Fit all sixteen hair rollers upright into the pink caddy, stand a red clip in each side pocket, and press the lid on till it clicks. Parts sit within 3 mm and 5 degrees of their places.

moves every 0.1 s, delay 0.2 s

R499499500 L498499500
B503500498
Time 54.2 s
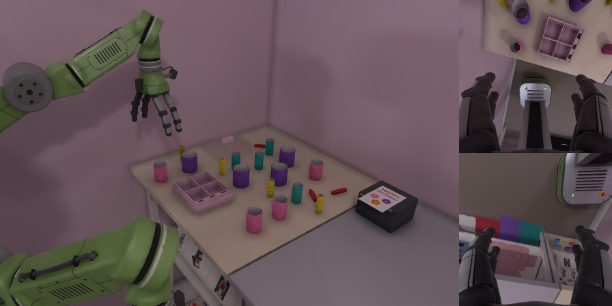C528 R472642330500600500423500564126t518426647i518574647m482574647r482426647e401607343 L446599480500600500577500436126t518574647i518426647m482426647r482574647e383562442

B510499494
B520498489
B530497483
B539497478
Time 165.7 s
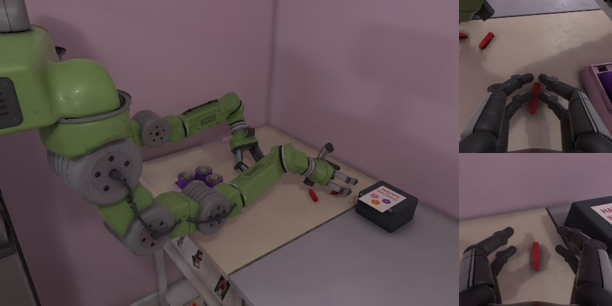C528 R588650487582547533538500407067t518459647i518542647m482542646r482458647e482622410 L518653498531571436410500457007t518512647i518489647m482487647r482512647e438609491

Rt500511500i500488500m500488500r500512500
Rt500503499i500496499m500496499r500504499 Lr500489496
Rt500507499i500490498m500490498r500510498 Lm500511496r500488495
Rt500502500i500497500m500497500r500503500
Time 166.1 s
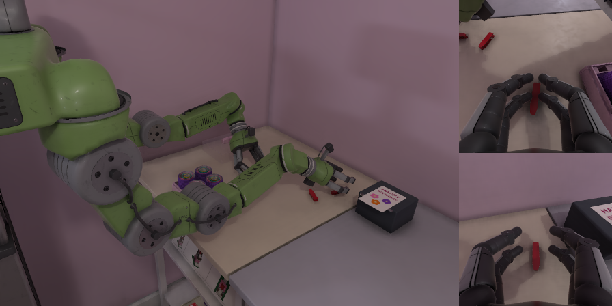C528 R588650487582547533538500407038t518474647i518528647m482528646r482472647e482622410 L518653498531571436410500457007t518512647i518489647m482488647r482513647e438609491

Rt500503500i500496500m500496500r500504500
Rt500499501i500501501m500501501r500499501
R500500499 L499500499
R499504500 L498503499m500512495
R499509500 L498505500r500487495
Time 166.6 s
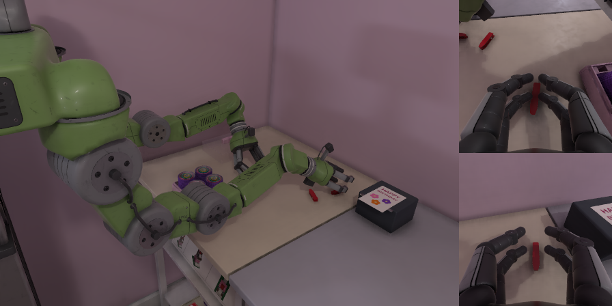C528 R588650487582547533538500407031t518476646i518523646m482523646r482477646e482622410 L518653498531571436410500457007t518512647i518489647m482488647r482512647e438609491

R499513500 L498506500
R499513499 L499505499
R499509499 L499504499
R499504499 L499502499
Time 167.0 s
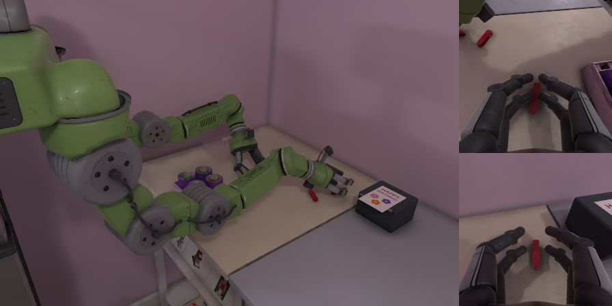C528 R588654487582547533538500407032t518476647i518524646m482524646r482476646e482623411 L518655498531571436410500457007t518512647i518489647m482488647r482512647e438610491

R499501499 Lm500512495
hold
Lr500486494
Lm500513495
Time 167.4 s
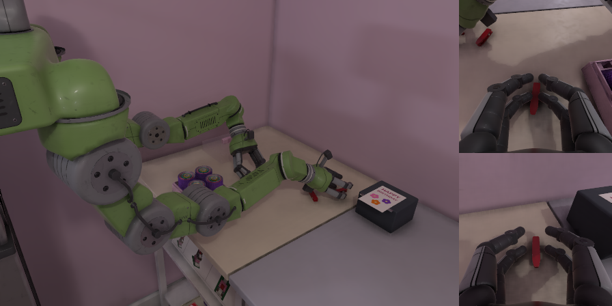C528 R588656487582547533538500407032t518476647i518524646m482524646r482476646e482623411 L518656498531571436410501457007t518512647i518489647m482488647r482512647e438610491

Rt500503500i500498500m500498500r500502500 Lt500503500i500497500m500510496r500489495
Rt500509500i500492500m500492500r500508500 Lt500508500i500491500m500503496r500495495
R500502499t500512500i500488500m500489500r500511500 Lt500512500i500488500m500497497r500501496
R500502499t500506500m500490500r500511500 Li500490500m500495497r500503497
Rt500505500i500495500m500495500r500505500 Lm500494499r500505498
Rt500502500m500499500 Lm500494500r500507500
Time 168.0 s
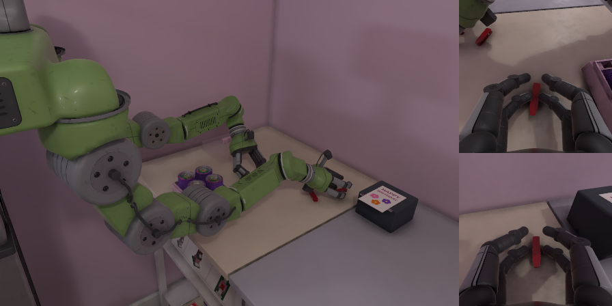C528 R588656487582547533538500407014t518486647i518516647m482516647r482482647e483623411 L518656498531571436410500457025t518521647i518480647m482486644r482513644e438610491

Rt500507497i500493497m500494497r500508496 Lm500494503r500508503
R499501498t500510495i500486494m500486494r500516493 Lm500495503
R499500498t500511494i500483492m500483492r500519491 Lr500504503
R496492497500497500500m500483493 Lm500497501
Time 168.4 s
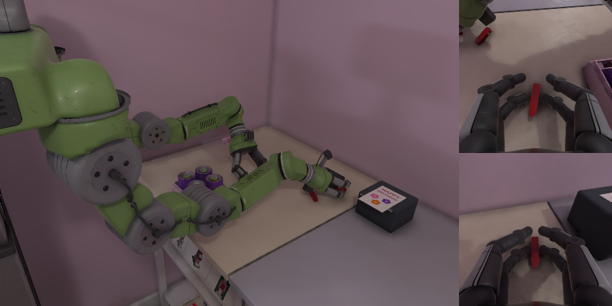C528 R588656487582547533538500407000t518493644i518507644m482512645r482486646e482623411 L518656498531571436410500457032t518524647i518476647m482478646r482522645e438610491

R492485495500493500500t500507497r500518493 Lr500502501
R483485489500485500500t500508497i500488494m500483492r500519492 L499495498m500497501r500502501
R473491483500477500500m500482492 L499488498
R467495480500472500500i500489494m500483492r500518492 L498476497501498500500m500499500
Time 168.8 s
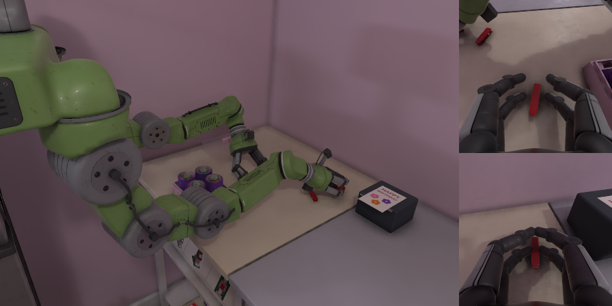C528 R586652486579547539544500410000t518494644i518505643m482511645r482487646e480625405 L518656498530571436410500457032t518524647i518476647m482477646r482523646e438610491

R466496480500471500500t500495502i500506503m500500501r500502501 L496466496501496501500m500501500
R466498481501470500500 L491461493503493502500
R465499482501470500500t500495502m500500501r500503501 L487462490504489503500
R466499482501470500500 L480469485507483505500
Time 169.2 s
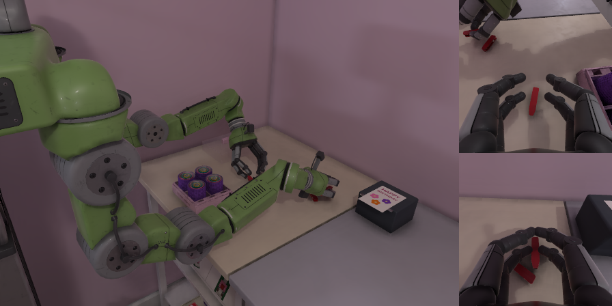C528 R572651479559548565574499433000t518492645i518507645m482513646r482486647e472630391 L517646497532572439411500453032t518524647i518476647m482475647r482524647e435607488

R466499482501470500500m500497500r500504499 L475476481508477507500
R466498481501469500500 L471485478509474509500
R465498481500469500500m500496499r500504498 L471493477508473510500
R466499482500470501500r500505498 L471499478507473511500
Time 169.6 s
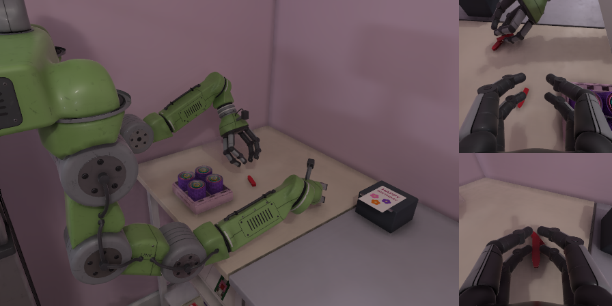C528 R557651472529547584595500468006t518489646i518511646m482514648r482487648e471632384 L509634492541580457427500431032t518524647i518476647m482476647r482524647e422610475

R466500483500470501500m500495498 L471501479506473512500
R467500483500469501500 L472501481505473512500
R467500482499470500500m500494498r500505498 L475501483504475511500
R471501485499474500500 L481504487503482509500
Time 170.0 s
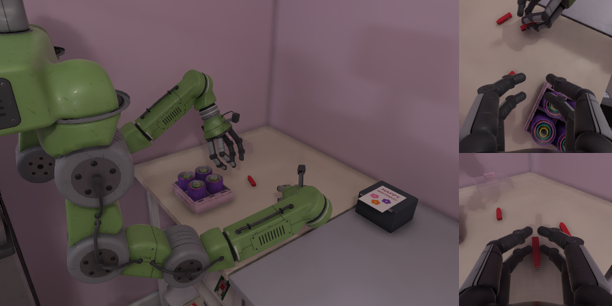C528 R542651465493547588600499509007t518489646i518511646m482514648r482487647e476630383 L497634483541590482459500409032t518524647i518476647m482476647r482524647e409612462

R477503488500479501500r500506498 L487507492501488506500
R486505493500487501500m500494497 L493508496500494504500
R494505497m500493497 L497505498
R497503499499498501500 L499502499
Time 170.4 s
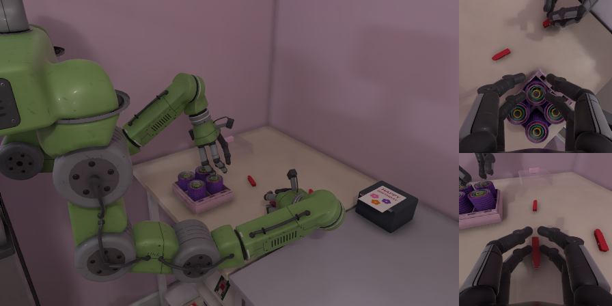C528 R531651459465546581592499540007t518489646i518511646m482514648r482487647e480627383 L490635479534594494482500402032t518524647i518476647m482476647r482524647e406614459

Rm500493497r500507497
R499499500
Rm500492497
Rr500508497
